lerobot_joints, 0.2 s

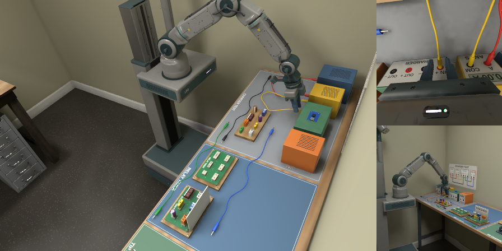R joints -13 50 -4 90 4 25 3, 681 108 65, 26 3 -96, -8 100 1, 26. Torso joints 536. Camera 978 -909 948, -52 52 -68, 78 61 -13
{"j1.pos": -12.5, "j2.pos": 49.9, "j3.pos": -3.5, "j4.pos": 89.6, "j5.pos": 4.0, "j6.pos": 25.3, "j7.pos": 2.7, "grip.pos": 24, "t1.pos": 535.9}

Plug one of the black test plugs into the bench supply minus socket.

{"j1.pos": -12.0, "j2.pos": 45.2, "j3.pos": -2.0, "j4.pos": 94.3, "j5.pos": 3.1, "j6.pos": 25.3, "j7.pos": 0.1, "grip.pos": 24, "t1.pos": 535.9}
